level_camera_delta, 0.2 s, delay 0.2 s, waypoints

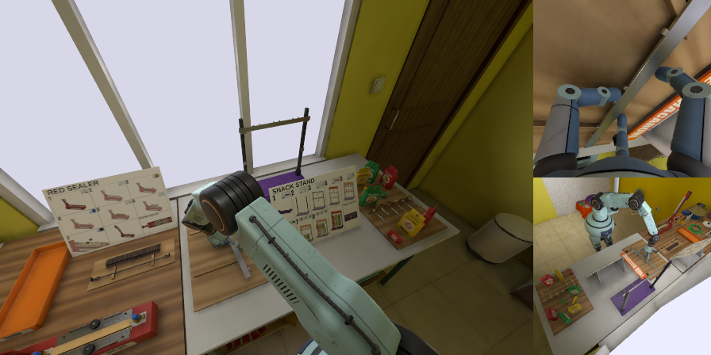R -165 782 462, 32 93 18, 81 -36 45, 70, tips 0 -10 132, 51 30 146, -52 30 146. Base. Camera 1578, 0 66 75, 100 0 0

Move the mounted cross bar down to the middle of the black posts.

R500500500500499500489t500500500i493496500m507496500 B500500501
